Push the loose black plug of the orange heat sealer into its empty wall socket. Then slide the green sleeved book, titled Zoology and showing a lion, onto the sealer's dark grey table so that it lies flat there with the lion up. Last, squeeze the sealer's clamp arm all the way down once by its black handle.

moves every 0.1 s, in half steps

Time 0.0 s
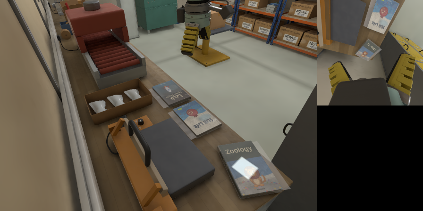C540 R528556385504600500554498584087e541510422

R500500500500500500467
R485510496500492504500
R460528491496480511500e483534493
R433548486495464518500
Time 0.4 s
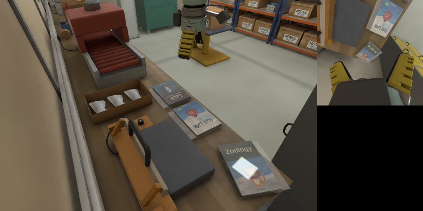C540 R523560384500600498546502589082e539512421

R418560482493454521500
R410566484494448521500
R407568488494444519500
R406568495495438516500
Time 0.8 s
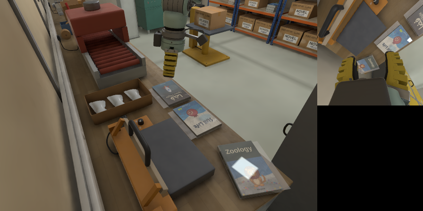C540 R505573381487599492511509599055e531524421

R408568503495436513500
R408560507496434511500e450544511
R411554515497434508500
R414546520496432506500
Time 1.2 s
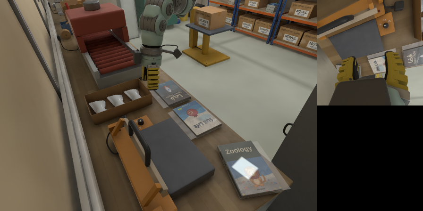C540 R486585383486598484466510594055e521533423

R417538525496432506500
R421530530498434505500
R425522533498434505500
R429518537498434505500
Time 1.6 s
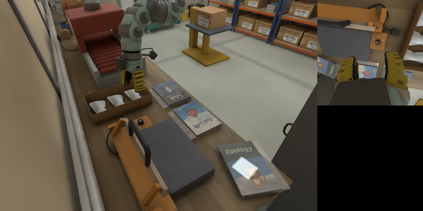C540 R470591389490597477428509569055e507542428

R433514540498432505500
R433508540498432505500
R432502542498434505500
R436498542497436504500
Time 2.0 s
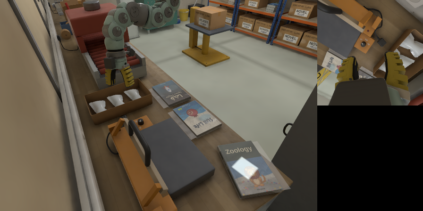C540 R457593397498597474404506529055e493547433

R441496543497440504500
R451496540499450503500
R462498532499462503500
R478498518498476501500
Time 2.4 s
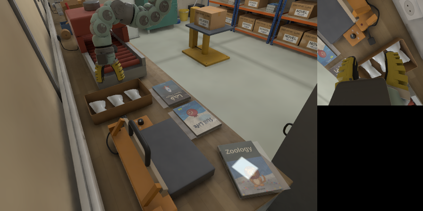C540 R447592405504596473400503497055e481547438

hold
R498500501
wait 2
R500500500
R500506500e499506503
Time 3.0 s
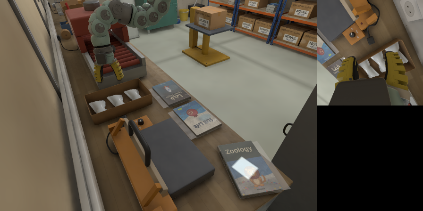C540 R447592405505596473400504495055e480547439

R500518500e497518504
R500532500e498532501
R500544500e500542500
R500554500e500548500
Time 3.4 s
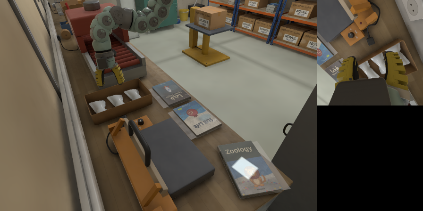C540 R447598405505596473400504495055e479553439

R500556500e501548502
R500546500e500544500
R500542500e500542500
R500542500e500542500
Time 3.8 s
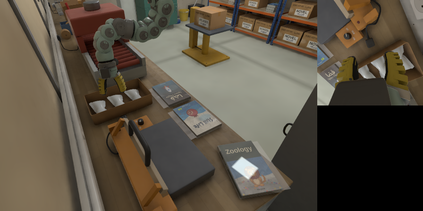C540 R447608405505596473400504495055e480562440

R500542500e500542500
R502538499e500542500
R500542500e500544500
R500548500e500546500
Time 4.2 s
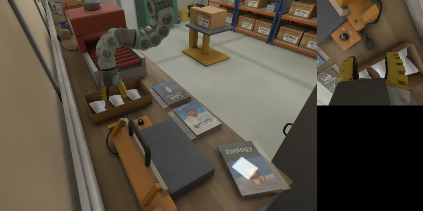C540 R447616405505596473400504495055e480570440

R500546500e500544500
R500542500e500542500
R500540500e500542500
R500542500e500544500
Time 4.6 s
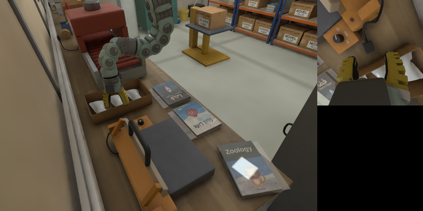C540 R447625405505596473400504495055e479579440

R500544500e500544500
R500542500e499544498
R500532500e499540498
R500520500e499530498
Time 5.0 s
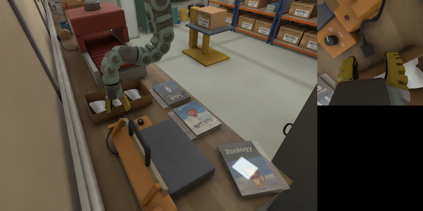C540 R447634405505596473400504495055e480588440

R500508500
hold
hold
hold
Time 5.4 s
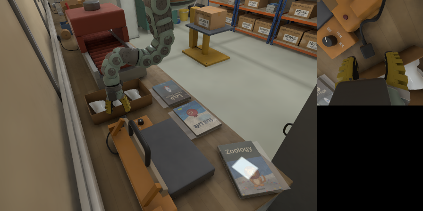C540 R447634405505596473400504495055e480590439

hold
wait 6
R502516499504494494500
R504530498505488488500
R504538498506486486500
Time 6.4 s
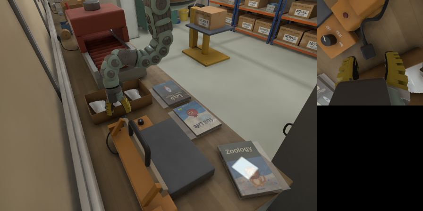C540 R447637405509596475401508491055e477590439

R506536499506486486500
R506534499506484486500
R506532499506484486500
R504528498506486486500
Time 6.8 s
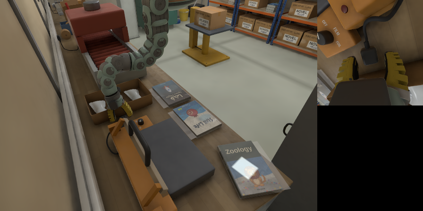C540 R448645404522596481403518481055e471591436

R504524500505490488500
R503514501503494492500
R500504500
hold
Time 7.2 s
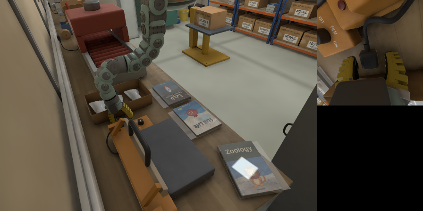C540 R449648404528595485406524477055e468592435

R501500502500500500460
R501500502500500500460
R500500500500500500460
hold
R500500500500500500460
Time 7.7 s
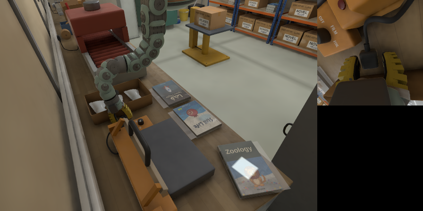C540 R449648404528595485406524477044e468592435

R500500500500500500460
R500500500500500500464
hold
hold
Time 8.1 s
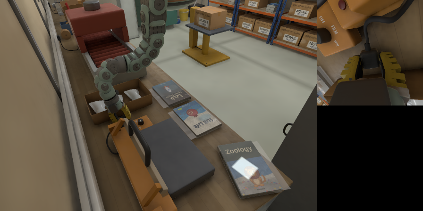C540 R449647404528595485406524477033e468591435

hold
hold
R500488500503492514500
R500474500503482530500
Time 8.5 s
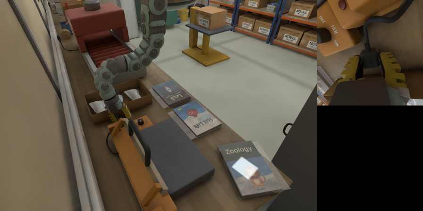C540 R448647405526596486406522475033e469591435

R498460496505472542500
R493456495506468548500
R488462488509464551500
R482474482510462548500
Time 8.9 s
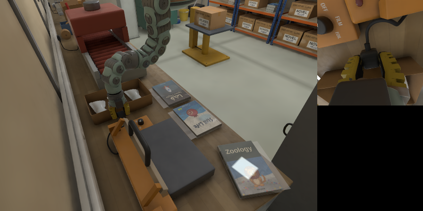C540 R448639404497600494410495457033e477589438

R475482477512460547500
R472486474512460547500
R472486471512458547500
R472486469512458547500
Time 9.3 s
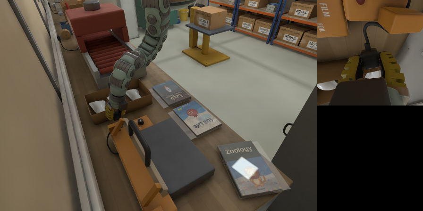C540 R443637401466594499431475432033e477589439

R472486469512460547500
R471486468512460547500
R472484469514460547500
R472482469514460547500
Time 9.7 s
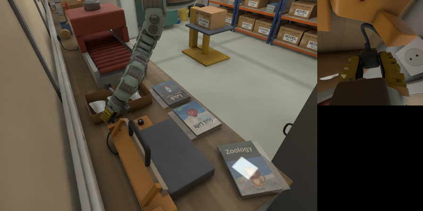C540 R438635396439579495463466414033e475588439

R471482472514460547500
R472484474514460547500
R473484473516460546500
R476484474517460548500
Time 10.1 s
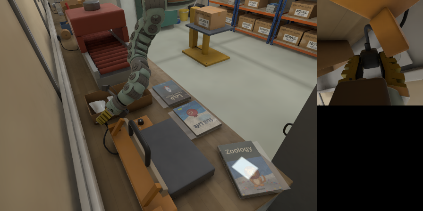C540 R433632390420557482499470405033e472589439

R477484476516460546500
R476486478518460545500
R478488477516464541500
R482490478514468538500
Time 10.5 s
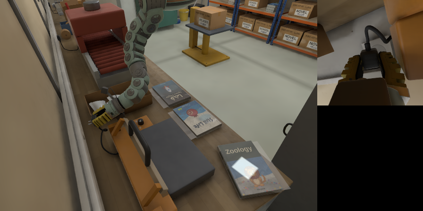C540 R428629386413534465532486406033e469591440

R488492484511474530500
R490494489509480522500
R496496495503490512500
hold
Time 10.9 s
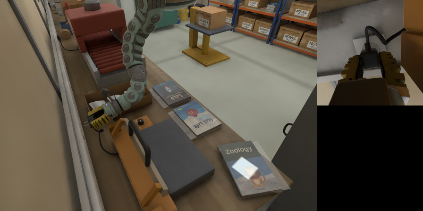C540 R426628383414522454547498412033e467592440

R500500500501500502500
hold
hold
R491498495500498500500
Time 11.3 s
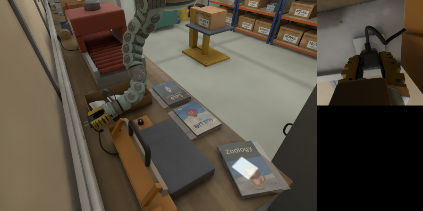C540 R426628383414522454547498412033e467592440

R485498492500496500500
R479498490
R484500490
R484498490
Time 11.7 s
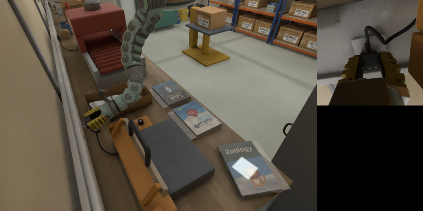C540 R423628381415522453548499412033e465591439

R485498492
R483500493
R479500490
R477498489
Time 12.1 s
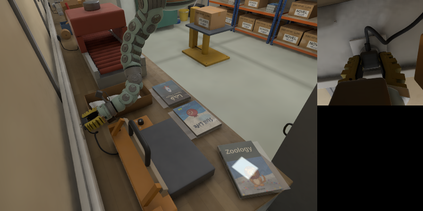C540 R420628380415522452549498413033e465591438

R477500489
R473498486
R471498485
hold
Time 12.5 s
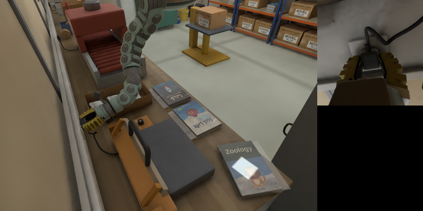C540 R419628379415522452549498413035e464590436

hold
R480498492
hold
hold
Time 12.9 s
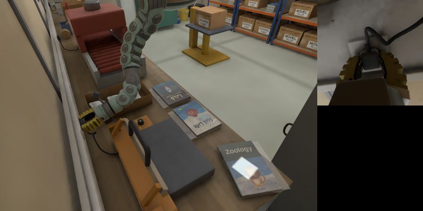C540 R418628379415522452548498413035e464590436

R488500495500500500510
R495502498500500500513
R495502498
R499502498
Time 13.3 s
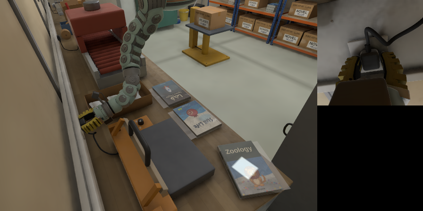C540 R418628378415522452549498413046e464591436

hold
R502502504502500499500
R522500514502500495500
R547496524503500487500
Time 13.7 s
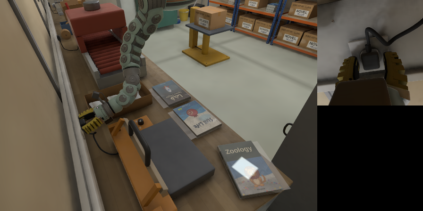C540 R419628379415523453548498412051e464590437

R567496527503500483500
R570496524503500483500
R549498514
Re497492499
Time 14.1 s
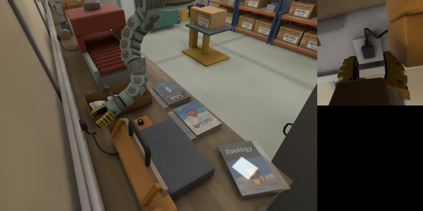C540 R432627384418533453548495413051e466588443

R502500499500500500500
R521498503500498496460e493488495
R567500509502496486460
R603500514504494480460
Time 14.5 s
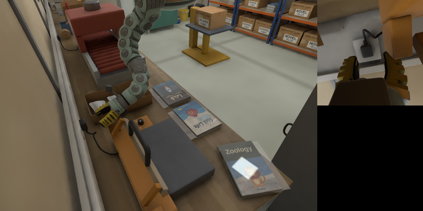C540 R437627385420536452549493413051e465586442

R614500515505494478500e537506513
R614498511502494477460
R617498507503494474463
R623496496503494474500
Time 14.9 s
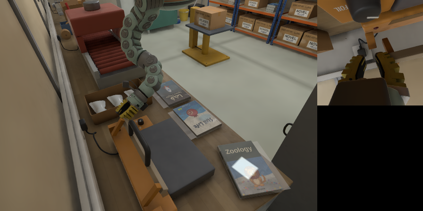C540 R459627388428549451550488414016e472587444

R628496484502492472500e561516488
R620496477504492471500e579522497
R614496473506494471500e592522502
R612492465503494470500e597514493
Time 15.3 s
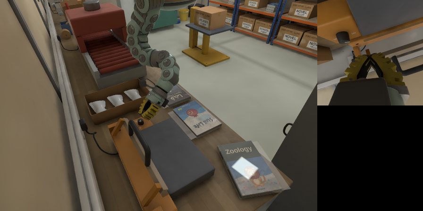C540 R483626384442563449551480417000e486590443

R609492460503494470500e588506479
R606490457504494471500e576498465
R604488453504496471500
R603484452504496471500
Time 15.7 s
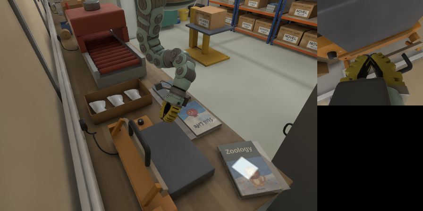C540 R504623376458574448549471418000e503591436

R602482450505498473500
R601476446505498473500
R600474444506498472500
R597472448507498474500
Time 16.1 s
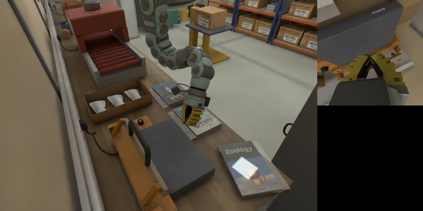C540 R525619365473583451545466417000e517587424

R597470448507498474500
R596466446507498474500
R594464447509500473500
R594460447509500473500
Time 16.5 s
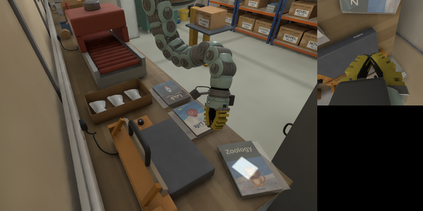C540 R544612354488589455539463416000e530578411

R592460448509498473500
R589460450508498476500
R584462454508498476500
R571468463508500480500
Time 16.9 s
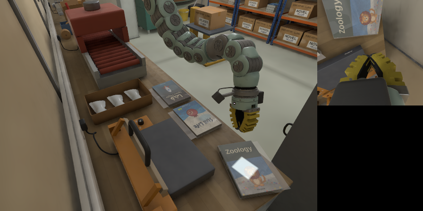C540 R562604344504592461534462414000e539567398

R550476471505500484500
R531484482502500490500
R513494494
hold
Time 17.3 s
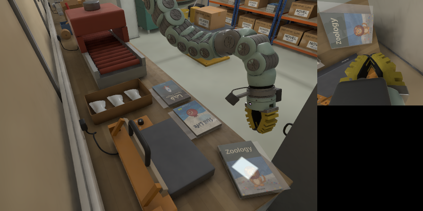C540 R570600340511592463531461413000e541561392

hold
R500502500
R500502500
R500508500
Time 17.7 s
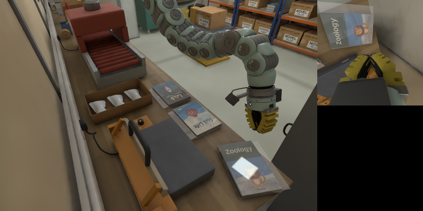C540 R570601340511592463531461413000e541561393

R500518500e498514501
R500532500e500530500
R500544500e499548498
R500554500500500500500e496556497
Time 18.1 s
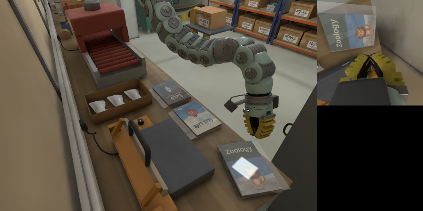C540 R570608340511592463531461413000e541566393

R497562499e496560497
R501560502e497556499
R501556502e497554499
R502548499e499550498
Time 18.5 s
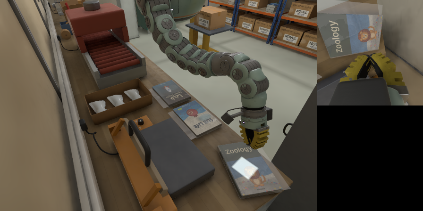C540 R570620340511592463531462413000e541577393

R499548498e499550498
R500546500e499548498
R500550500e499550498
R500548500e499550498
